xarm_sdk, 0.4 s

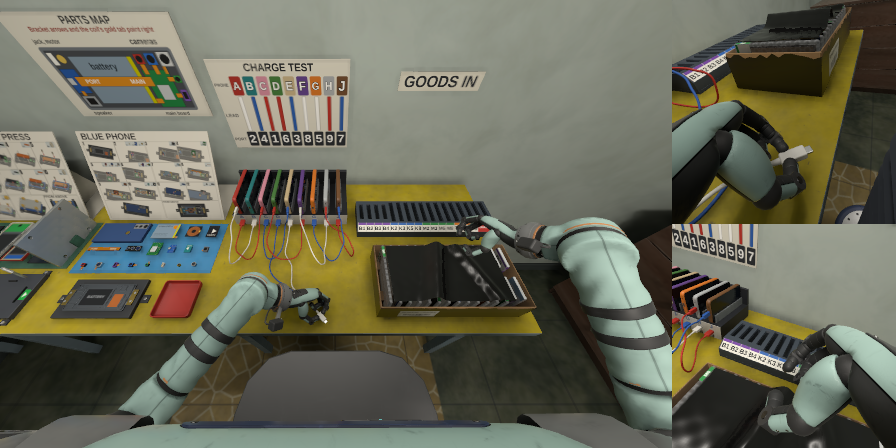R 379 -282 1015, 2 57 -82, 100 -4 0, 14, tips 14 21 90, 14 58 92, 5 37 63. L 269 37 831, -40 -40 -82, -71 71 0, 2, tips 15 -28 90, 15 -49 92, 5 -37 55. Base. Head 0 49. Camera 97 -1 1442, 62 0 -79, 0 -100 0
right.set_servo_cartesian([379.0, -281.7, 1015.0, -179.9, -35.1, 87.6])
right.set_gripper_position(146)
right.move_thumb(14.0, 20.6, 90.2)
right.move_index(14.5, 57.5, 91.8)
right.move_middle(5.3, 36.7, 62.6)
left.set_servo_cartesian([268.9, 36.9, 831.3, 180.0, -34.6, -135.1])
left.set_gripper_position(23)
left.move_thumb(15.3, -28.1, 90.3)
left.move_index(15.2, -49.0, 91.6)
left.move_middle(5.4, -36.8, 54.6)
base.move(0.0, 0.0, 0.0)
head.move(-0.2, 48.7)

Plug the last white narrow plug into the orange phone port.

right.set_servo_cartesian([379.3, -281.7, 1014.9, -179.9, -35.1, 87.6])
right.set_gripper_position(149)
right.move_thumb(14.0, 20.5, 90.2)
right.move_index(13.7, 57.8, 91.0)
right.move_middle(5.3, 36.7, 63.1)
left.set_servo_cartesian([269.9, 39.3, 834.0, 179.7, -34.8, -134.8])
left.set_gripper_position(6)
left.move_thumb(15.4, -35.4, 87.1)
left.move_index(16.1, -42.0, 87.7)
left.move_middle(5.4, -37.3, 53.1)
base.move(0.0, 0.1, 0.0)
